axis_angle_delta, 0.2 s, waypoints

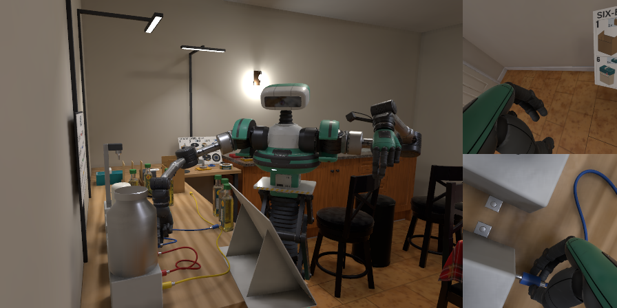R 570 -354 50, 58 38 -72, -62 -36 -69, 10, tips 15 34 124, 24 59 125, 6 59 125, -10 43 56, -22 42 51. L 445 374 355, 0 0 -100, -100 -3 0, 32, tips 15 -23 124, 24 -70 125, 6 -70 125, -10 -40 66, -22 -40 60. Base. Camera 1472 284 547, -92 -36 -15, -36 93 1

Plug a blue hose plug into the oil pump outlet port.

right position: 0.6 -0.6 0.1; rotation: -0.42 -0.91 -0.01 0.5; gripper: 0.0; thumb: 0.3 2.0 -0.7; index: -0.2 -1.3 -0.5; middle: 0.0 -0.7 -0.3; ring: 0.0 0.0 0.0; little: 0.1 -0.1 0.1
left position: 0.0 0.0 0.0; gripper: 3.2; thumb: 0.0 0.1 0.0; index: 0.0 0.0 0.0; middle: 0.0 0.0 0.0; ring: 0.0 -0.1 0.0; little: 0.0 0.0 0.0
